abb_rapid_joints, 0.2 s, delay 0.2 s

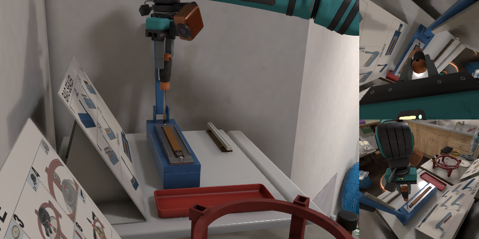R joints 36 14 68 -2 97 -164, 650 -435 250, -1 -4 -100, -79 -61 3, 31. Camera 975 570 429, -33 -89 -31, -94 34 2
MoveAbsJ [35.9,14.0,68.0,-1.9,96.8,-163.7], vmax, fine, tool0;
g_MoveTo 30.9;

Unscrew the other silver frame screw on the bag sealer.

MoveAbsJ [36.0,13.9,67.6,-1.8,97.3,-121.1], vmax, fine, tool0;
g_MoveTo 21.6;
